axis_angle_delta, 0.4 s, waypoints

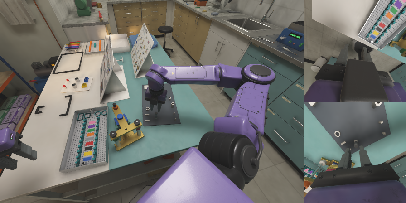R 400 -317 100, 0 0 -100, -83 -56 0, 28. L 454 187 201, 0 0 -100, -16 -99 0, 42. Base. Head -40 49. Camera 110 -50 600, 51 -42 -75, -64 -77 0

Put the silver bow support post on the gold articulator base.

right position: -0.3 -0.2 -4.6
left position: 0.0 0.0 0.0; rotation: -0.40 -0.82 0.41 0.1
base: 0.0 0.0 0.0
head: 0.1 0.0
